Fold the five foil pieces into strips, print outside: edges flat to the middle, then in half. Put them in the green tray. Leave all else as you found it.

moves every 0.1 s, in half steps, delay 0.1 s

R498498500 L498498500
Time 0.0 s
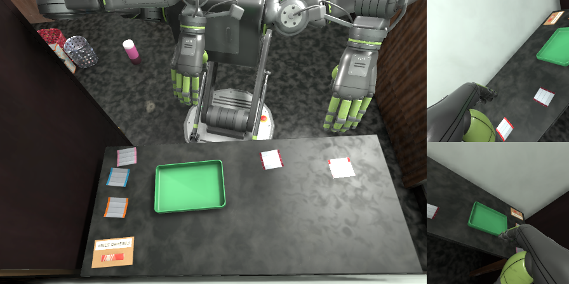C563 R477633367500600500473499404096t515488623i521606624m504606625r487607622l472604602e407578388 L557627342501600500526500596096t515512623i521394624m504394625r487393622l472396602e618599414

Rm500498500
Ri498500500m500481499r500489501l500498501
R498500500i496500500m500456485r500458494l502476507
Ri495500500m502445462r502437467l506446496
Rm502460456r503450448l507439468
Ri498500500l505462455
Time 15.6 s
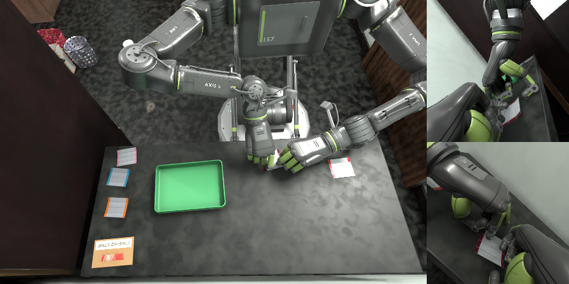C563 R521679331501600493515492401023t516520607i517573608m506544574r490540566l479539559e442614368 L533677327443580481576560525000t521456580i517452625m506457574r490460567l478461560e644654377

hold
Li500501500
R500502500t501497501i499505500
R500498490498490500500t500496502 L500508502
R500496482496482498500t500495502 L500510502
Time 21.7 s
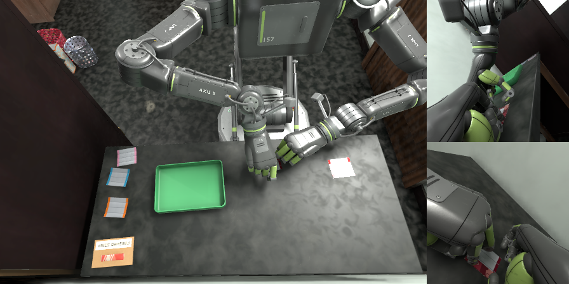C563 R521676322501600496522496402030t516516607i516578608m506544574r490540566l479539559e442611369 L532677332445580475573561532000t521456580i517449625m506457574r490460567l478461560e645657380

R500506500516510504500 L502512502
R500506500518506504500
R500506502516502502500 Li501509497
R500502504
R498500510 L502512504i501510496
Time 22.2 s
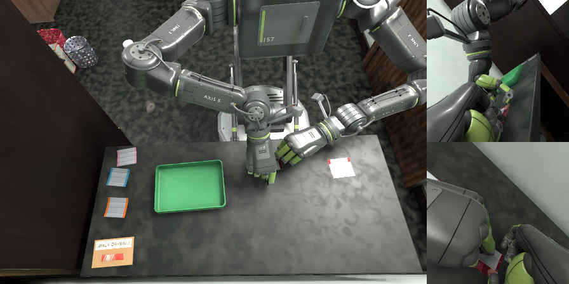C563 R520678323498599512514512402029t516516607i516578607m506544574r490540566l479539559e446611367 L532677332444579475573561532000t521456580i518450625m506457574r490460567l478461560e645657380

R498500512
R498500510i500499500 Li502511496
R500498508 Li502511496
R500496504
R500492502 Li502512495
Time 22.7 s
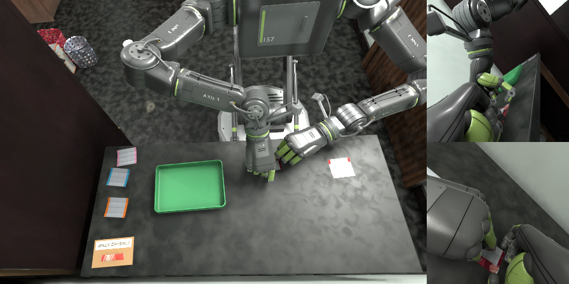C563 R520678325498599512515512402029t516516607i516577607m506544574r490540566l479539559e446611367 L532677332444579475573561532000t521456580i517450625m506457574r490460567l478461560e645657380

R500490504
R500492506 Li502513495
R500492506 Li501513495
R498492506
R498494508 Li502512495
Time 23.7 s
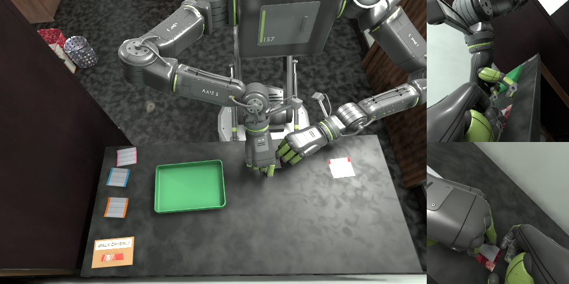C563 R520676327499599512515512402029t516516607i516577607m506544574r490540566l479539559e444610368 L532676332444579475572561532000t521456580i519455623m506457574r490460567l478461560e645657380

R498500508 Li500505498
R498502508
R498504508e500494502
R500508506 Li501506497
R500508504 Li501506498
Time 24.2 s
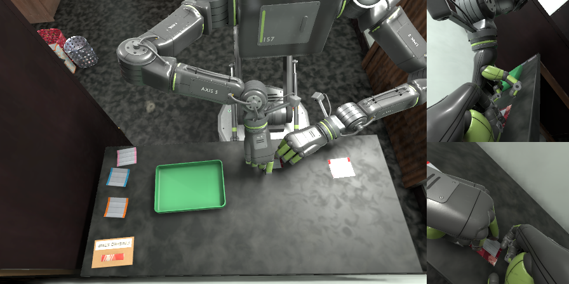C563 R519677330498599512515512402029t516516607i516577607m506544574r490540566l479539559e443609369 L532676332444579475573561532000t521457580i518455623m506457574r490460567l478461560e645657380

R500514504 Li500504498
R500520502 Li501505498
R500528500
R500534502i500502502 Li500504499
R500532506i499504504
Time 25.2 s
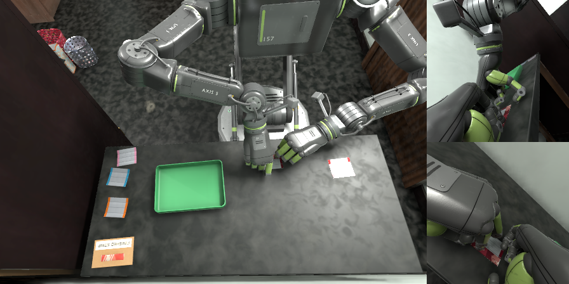C563 R519680329500600508514508401027t516516607i517574604m506544574r490540566l479539559e443612368 L532676333444579475573561532000t521456580i517454624m506457574r490460567l478461560e646657380

Ri498510508 L498484496i500503499
Ri497511508 L500482496i499501499
Ri497512508 L502488492500504500500i499499500
L502496478500510500500i500499501e502446476
Ri498512507 L502500466500512500500i499496502e496440470
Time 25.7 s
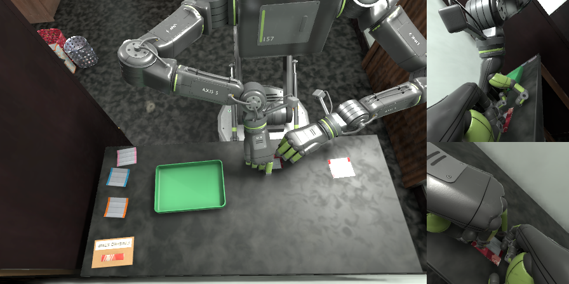C563 R519679329500600508514508401028t516517607i517574606m506544574r490540566l479539559e443611368 L532673332445580477574560531000t521457580i518456623m506457574r490460567l478461560e646651377

R498534506i498513507 L502500460500512500500i500498501e488472478
L498506474502510500500i500498501e486506490
Ri497514507 L496514488e490520500
L498522498e494524506
R498532506i497515506 L502526500e500518508
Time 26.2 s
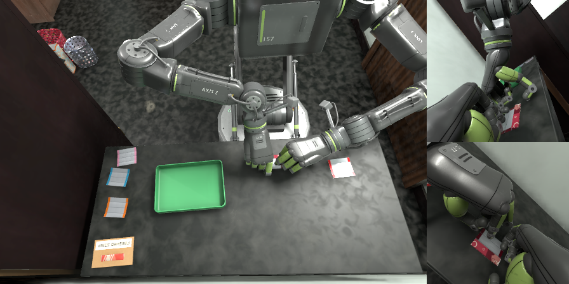C563 R519679329500600508515508401027t516517607i517574606m506544574r490540566l479539559e443611368 L531675326443580481576560525000t521456580i518453624m506457574r490460567l478461560e643649375

R500520506 L504520500
R500506504i497516506
R500498500
R498492496506500502500 Li500502499
R500490492494498500500 L500510498
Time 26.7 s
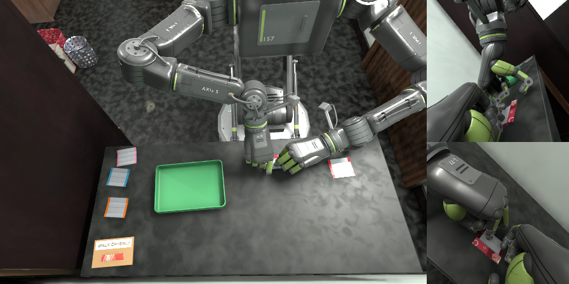C563 R520678330499599511515511402030t516517607i515579609m506544574r490540566l479539559e443610368 L532677326443580481576560525000t521456580i517450625m506457574r490460567l478461560e643651376

R500492488484492498500i499505501 L498506498
R504496484480486496500i501494498 L498504498i499501500
R508498478482482496500i502489496e488506506
R508500484488486496500i502490496e494502504
hold
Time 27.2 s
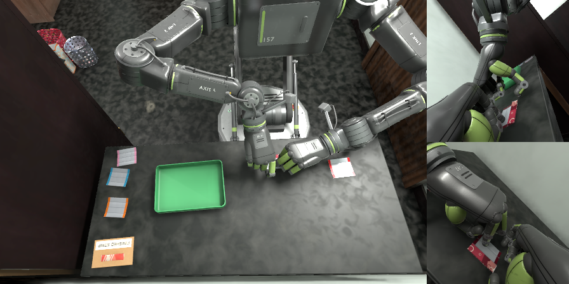C563 R520676326500600498524498403032t515517607i515583610m506544574r490540566l479539559e441611370 L531677326443580481576560525000t521456580i517453624m506457574r490460567l478461560e643651375

hold
R500498502500500500500t501500500
hold
R498498500500504500500 L500500500
R498496498498510500500 L498494500
R498496498498514500500 L500490500
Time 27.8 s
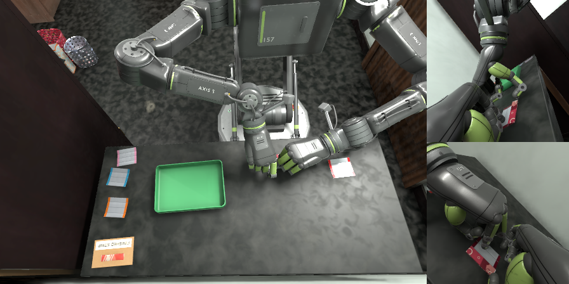C563 R521676325501600496524496403029t516517607i516578607m506544574r490540566l479539559e441611370 L531676325443580482576560525000t521456580i517453624m506457574r490460567l478461560e643651375

R498496498498514500500 L502486502
R496496500498514500500 L504482502i500499500
R496498500498514500500 L504484506
R498498498498514500500 L504492524500508500500
R498498498498512500500 L504500542500518500500i500498501
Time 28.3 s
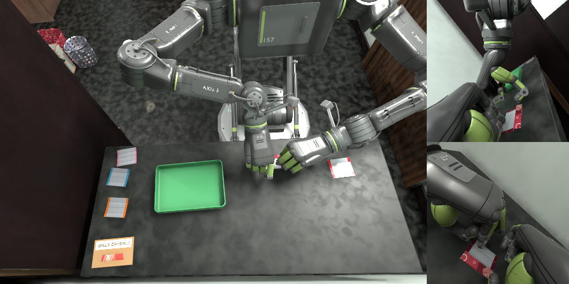C563 R520676324501600494511494401029t516517607i516578607m506544574r490540566l479539559e443611369 L532673326443580482576559525000t521456580i518454624m506457574r490460567l478461560e644648375

R498498500500508500500 L500508534498514500500i500498501
R500498502500504500500 L494514516
L494516504500502500500
L498514502
L502510502
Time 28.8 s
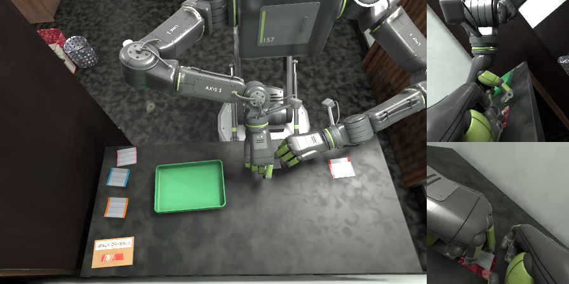C563 R520676323501600493506493400029t516517607i516578607m506544574r490540566l479539559e444611368 L532676332442580486578560518000t521456580i518452625m506457574r490460567l478461560e644653377

L502510502i499500500
hold
hold
R506506502512500502500 Li500502499
R514514504524498502500
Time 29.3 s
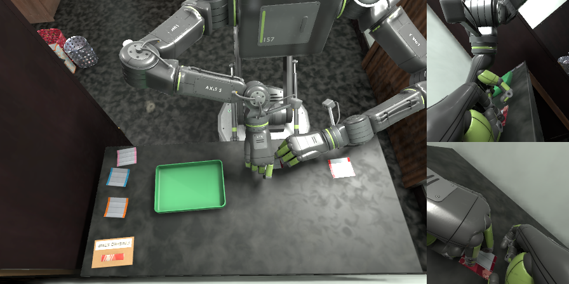C563 R520676324500600494506494400029t516517607i516578607m506544574r490540566l479539559e444611368 L532677332442580486578560518000t521456580i517451625m506457574r490460567l478461560e644654378

R512512502526498502500 Li500503499
R504506502522500502500 Li499500500
R500502504512500500500 Li500501500
R498500508504500500500 Li500504499
R498500510
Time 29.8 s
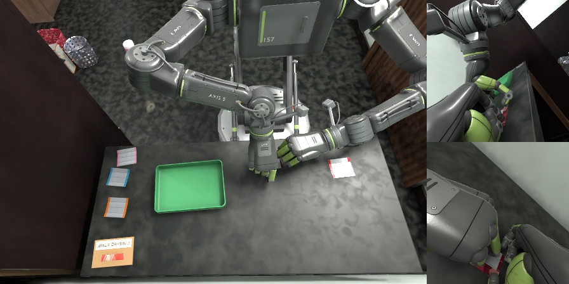C563 R522678325499599512507512401029t516517607i516578607m506544574r490540566l479539559e448611365 L532677332442580486578560518000t521456580i517450625m506457574r490460567l478461560e644654378

R498500512 Li501505498
R498500510
Ri500500501
R500498502e502492500 Li501505498
R500494502 Li500502499
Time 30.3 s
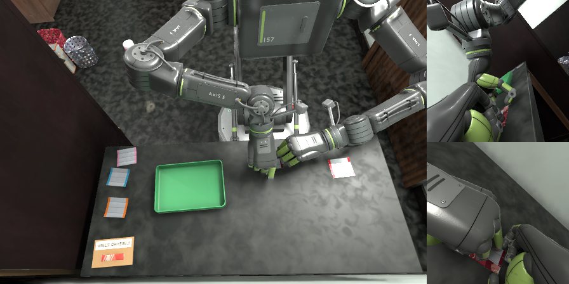C563 R522678327499599512507512401029t516517607i516577607m506544574r490540566l479539559e447611366 L532677332442580486578560518000t521456580i517451625m506457574r490460567l478461560e644654378

R500494502
R498492500 Li500502500
R498494500 Li501507498
hold
hold
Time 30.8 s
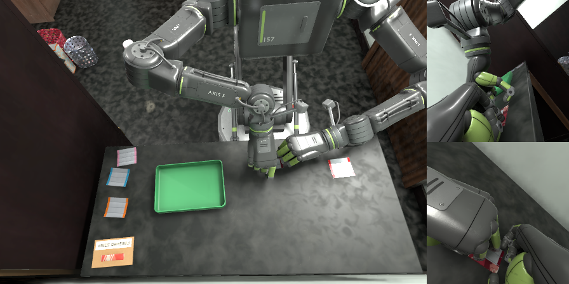C563 R521677327499599512507513401029t516517607i516578608m506544574r490540566l479539559e447610366 L532677332441580486578560518000t521456580i517451625m506457574r490460567l478461560e644654378

R500500498500498500500 Li501506497
R500500494
R500504494
R502506498 Li500503499
R500504506 Li501507498
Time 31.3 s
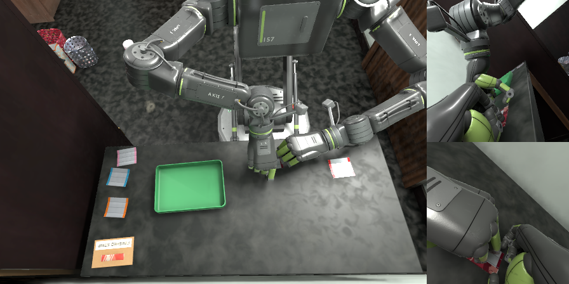C563 R521678326499599513507513401029t516517607i516577608m506544574r490540566l479539559e448610366 L532677332441580486578560518000t521456580i517451624m506457574r490460567l478461560e644654378

R500502510 Li500502499
R498502510 Li501506497
R498500508 Li501507497
R498500506 Li501505498
Li501505498
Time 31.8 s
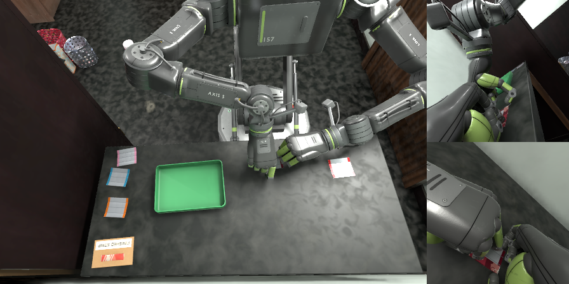C563 R521678327499599512507512401029t516517607i516578607m506544574r490540566l479539559e447611366 L532677332441580486578560518000t521456580i517453624m506457574r490460567l478461560e644654378

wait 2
R500502504
R500500506
R500498506
R500496504 Li500504498
R500494502i500498500
R500492502
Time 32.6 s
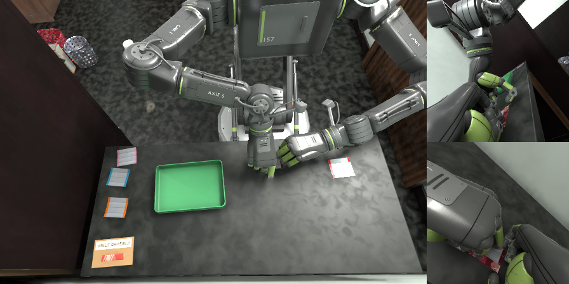C563 R521678328499599512507512401030t516517607i516579608m506544574r490540566l479539559e447611366 L532677332441580486578560518000t521456580i517454624m506457574r490460567l478461560e644654377

hold
Ri500497499
Li500503499
hold
hold
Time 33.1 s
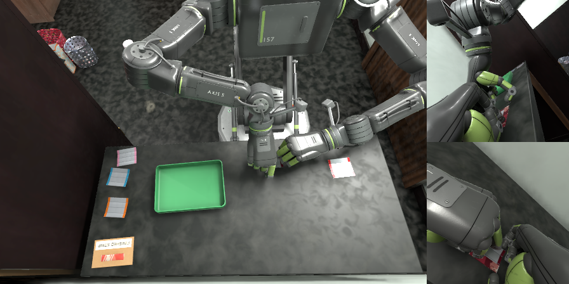C563 R521677328499599513507513401029t516517607i516578608m506544574r490540566l479539559e447610366 L532677332441580486578560518000t521456580i517453624m506457574r490460567l478461560e644654377

hold
hold
R500496504 L502510502
R502494506500502500500 L502512502
R502494508
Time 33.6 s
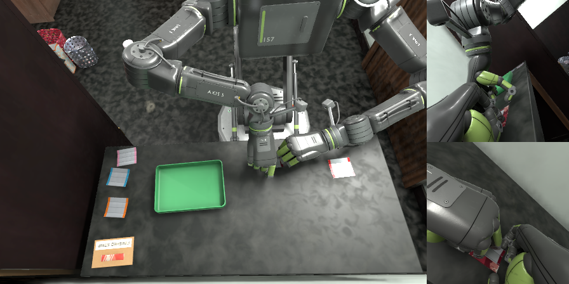C563 R521677328499599513507513401029t516517607i516577607m506544574r490540566l479539559e447610366 L532677332441580486578560518000t521456580i517452624m506457574r490460567l478461560e644654378

R500494508
R500496510
R500498510
R500498510
R498498508
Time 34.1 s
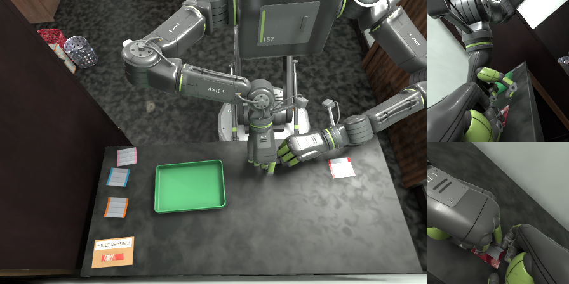C563 R522676330499599513506513401029t516517607i516576607m506544574r490540566l479539559e447610367 L532677332441580486578560518000t521456580i517452625m506457574r490460567l478461560e644654378

R498498508i499501501
R498500510
R500500510
R500502508
R500506508i499500500
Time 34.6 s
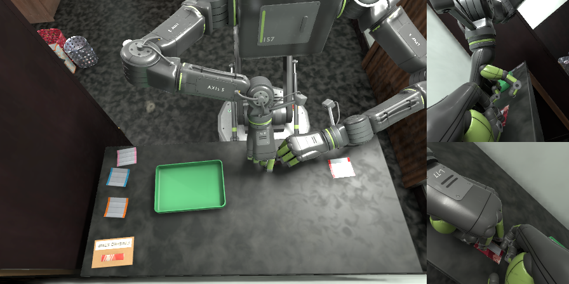C563 R521676332499599513506513401029t516517607i516577608m506544574r490540566l479539559e446610367 L532677332441580486578560518000t521456580i517452625m506457574r490460567l478461560e644654378

R498508506
R498512504
R500516502
R500526502i499501500e504508496
R500536504
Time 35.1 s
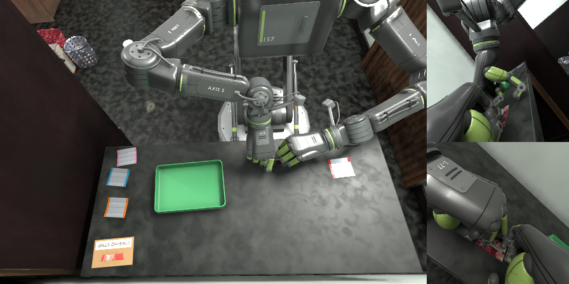C563 R521678333499599512506512401029t516517607i516576607m506544574r490540566l479539559e446611367 L532677332441580486578560518000t521456580i517452625m506457574r490460567l478461560e644654378

R500534506 Li501505498
Ri498505505
Ri498506506 Li501504498
R502528508510500502500i498507507 Li500503499
Ri497508508
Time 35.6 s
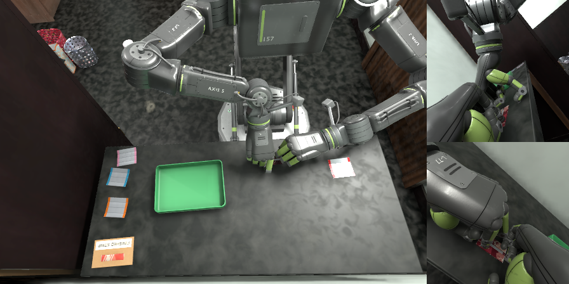C563 R521680332500600508506508401027t516517607i517574603m506544574r490540566l479539559e446611367 L532677332442580486578560518000t521456580i517453624m506457574r490460567l478461560e644654378

Ri497509508
R500530508i497510508 L500510500
Ri497510508 L500498498i501504498
Ri497511508 L498486498
L500482498
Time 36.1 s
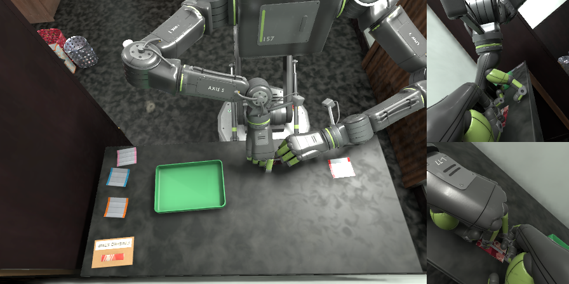C563 R521679332501600508505508400027t516517607i517574605m506544574r490540566l479539559e446611367 L532676332442580486578560518000t521456580i517453624m506457574r490460567l478461560e644654377

Ri497512508 L504484494i499498501
L506492478i499496502
L506500464
Ri497512507 L502510472
Ri497513507 L498516488e494506498
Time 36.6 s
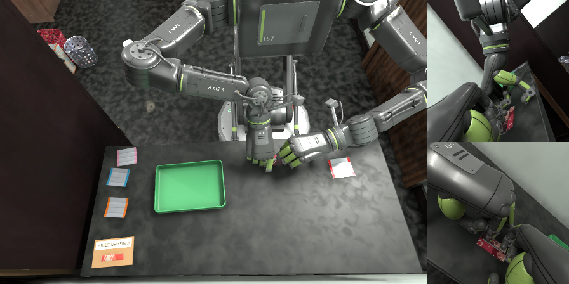C563 R521679332501600508505508400028t516517607i517574605m506544574r490540566l479539559e446611367 L533673329442580486578559518000t521456580i517453624m506457574r490460567l478461560e643653376

L500522496e500508504
R500530508i497514507 L504526498e502512508
R500518506 L504518498i500499500
R500506504 L502516498i500499500
R500498500i497512506 Li500499500
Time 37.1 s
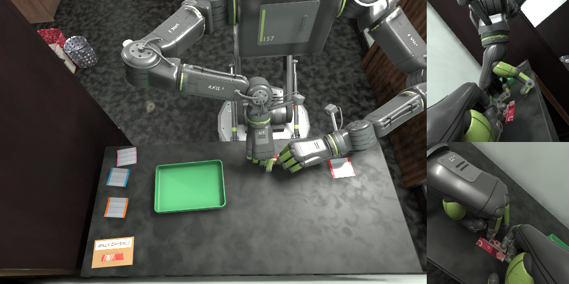C563 R521678333500600509506509401029t516517607i516577607m506544574r490540566l479539559e446611367 L533677327441580486578560518000t521456580i517449625m506457574r490460567l478461560e643655377

R500492496506498502500
R498492492494496500500i498509502 L498510498i500505499
R500494488484492498500i499505500 L498506498
R502496482480486498500i501494497 L496504500i501508498
R506498478482482498500i502491496 Li501506498
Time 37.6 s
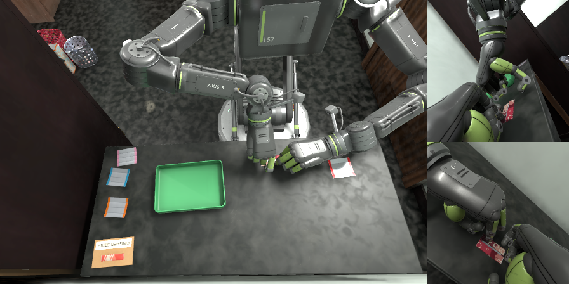C563 R522676331500600505509505401034t516517607i514588612m506544574r490540566l479539559e445610367 L533677327441580486578560518000t521456580i517448626m506457574r490460567l478461560e643655377

R506500486488486498500i502492497e494500504 Li501506498
R502500496i501496498 Li501506498
hold
Li501507498
hold
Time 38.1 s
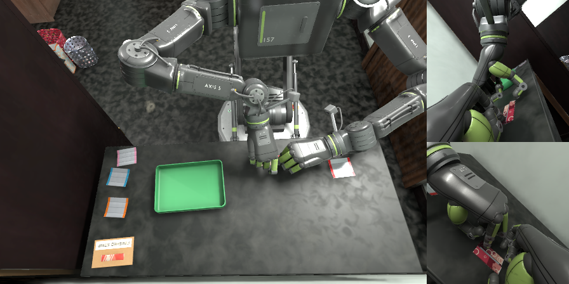C563 R522677328501600496518496402029t516517607i516578607m506544574r490540566l479539559e444611368 L533677327442580486578560518000t521456580i517451625m506457574r490460567l478461560e642655377

R498506496 L502510502
R496512490 L502512502
R498512492
R500508496 Li501505498
R502504496
R502502492
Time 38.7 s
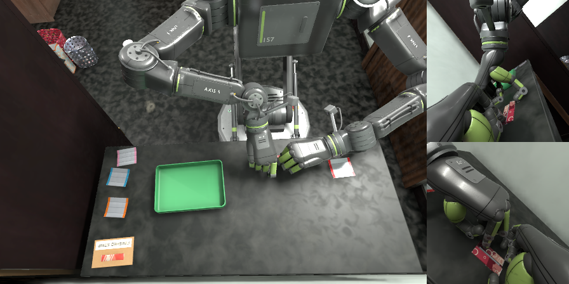C563 R522679326501600496518496402029t516517607i516578607m506544574r490540566l479539559e444612368 L533677327441580486578560518000t521456580i517452624m506457574r490460567l478461560e642655377

R500502490 Li500504499
R500502490
Rt499500500
L502512502i501505498
R500498500 L502512502
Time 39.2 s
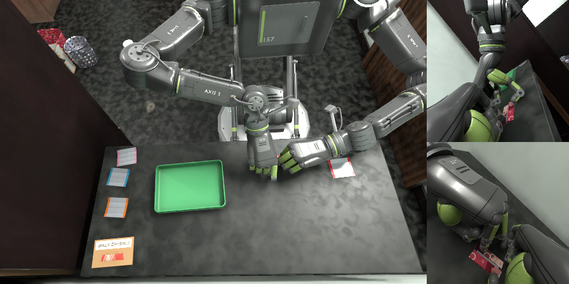C563 R522679324501600496518496402030t516516607i516578607m506544574r490540566l479539559e444613368 L533677327441580486578560518000t521456580i517452625m506457574r490460567l478461560e642655377

R500494500
R500490498
R500488498
R500488496
R500490496
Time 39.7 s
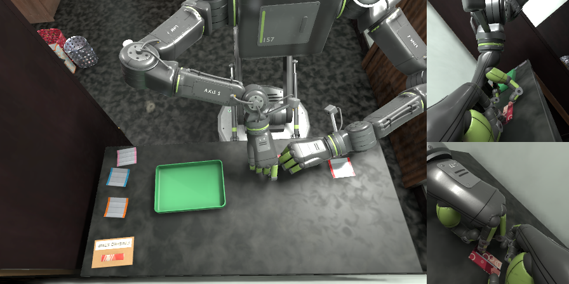C563 R522678324501600496518496402030t516516607i516578607m506544574r490540566l479539559e444612368 L533677327441580486578560518000t521456580i517452624m506457574r490460567l478461560e642655377

R500492494
R502496492
R502496490
R502498490
R502500490 Li500504499
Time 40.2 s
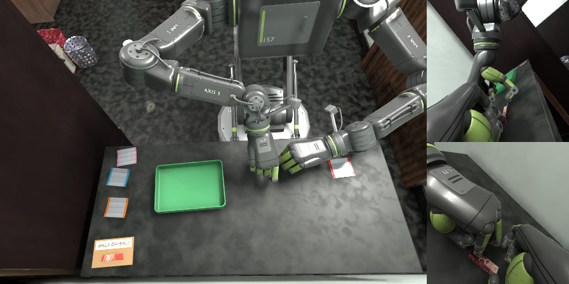C563 R522676322501600496518496402030t516516607i516578607m506544574r490540566l479539559e444611368 L533677327441580486578560518000t521456580i517452624m506457574r490460567l478461560e642655377

R502502490
Li500503499
R500498502i500496500 Li501505498
R496498520502506500500t501503500i500498500 L500510502
R492498536506514502500t501505499i501496499m500500497r500500497l500500498 L500508502
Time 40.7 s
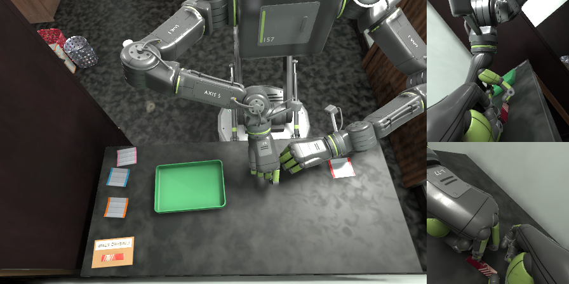C563 R522676320501600496518496402029t515516607i516577607m506544574r490540566l479539559e445611367 L533677327441580486578560518000t521456580i517450625m506457574r490460567l478461560e642655377

R492500544510516502500t501507499i501495499l501500497e504488500 Li501505498
R494500542514514502500t501507499i501494499m500500497r500500497 L500508502i500504499
R498500526510510502500t500499500i500500501m500500502r500500502l500500502
Rt500500499i500499500m500500502r500500502l500500502 Li501505498
Rt500497501i499503501m500500503 Li501508497
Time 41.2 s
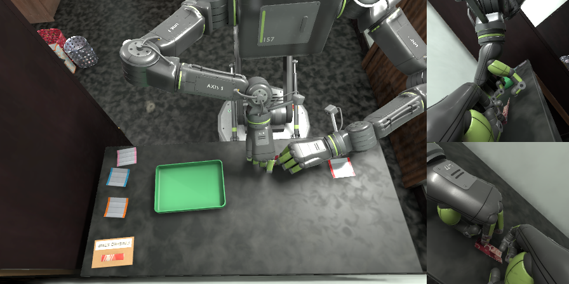C563 R521676330500600504506504400019t517524606i517570607m506544571r490540563l479539557e446610367 L533677327442580486578560518000t521456580i517450625m506457574r490460567l478461560e642655377

R498498500r500500501l500500501
R498500500502498500500
R500506498504496500500 Li501508497
R502512496504494500500
R502518496 Li501508497
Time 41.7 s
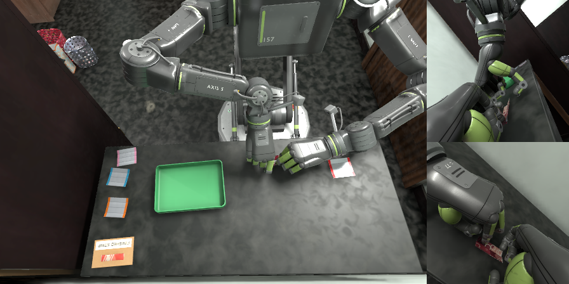C563 R521677329499600506507506400023t517521607i516573608m506544574r490540566l479539560e446610367 L533677327442580486578560518000t521456580i517451625m506457574r490460567l478461560e642655377

R500520500502498500500 L500506502
Ri500500501 L500498502
R500510504 L500488502
L502480502
R500510506i499502503 L506476506i500501499
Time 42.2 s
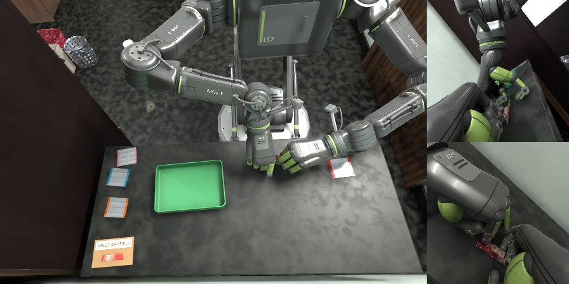C563 R521679328500600507509507401022t517521607i517571606m506544574r490540566l479539560e445612367 L533676327442580486578560518000t521456580i518457623m506457574r490460567l478461560e642654376

Ri499503504 L504480522500496500500i500497501
Ri499504504 L500488540500494500500i499494502
L496498542500496500500e520474506
Ri499504504 L496508532e512484504
Ri499505504 L494520518
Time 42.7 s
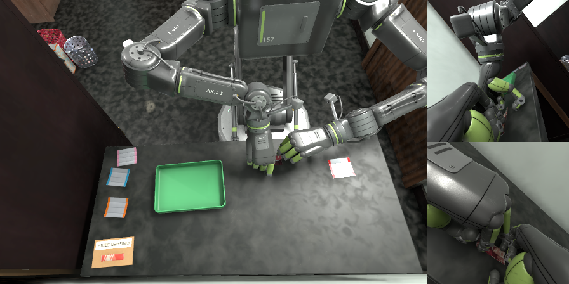C563 R521679328500600506509506401022t517521607i517572606m506544574r490540566l479539560e445612367 L533672333443580485578559521000t521456580i518453624m506457574r490460567l478461560e647648377

L494526506
Ri499505505 L496516496
L500504492
Ri499506505 L500498490i499497501
L500496488
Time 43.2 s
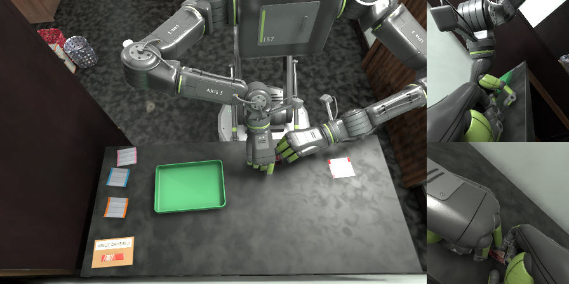C563 R521679328500600506509506401022t517521607i517572607m506544574r490540566l479539560e445611367 L532676335442580485578560521000t521456580i517452624m506457574r490460567l478461560e646650378

Ri499507504 L500494488
L502490490i500498501
L502488490i500498501
L504488488
Ri499508505 L504490488i500502499
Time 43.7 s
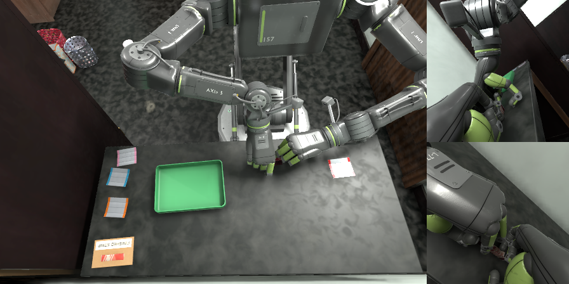C563 R521679329500600506509506401022t517521607i517572607m506544574r490540566l479539560e445611367 L532675332443580485578559521000t521456580i517448626m506457574r490460567l478461560e645650377

L504492486i500503499
L502496486
L502500486i500502500
Ri498508504 L500502490
R500512504 L500502494
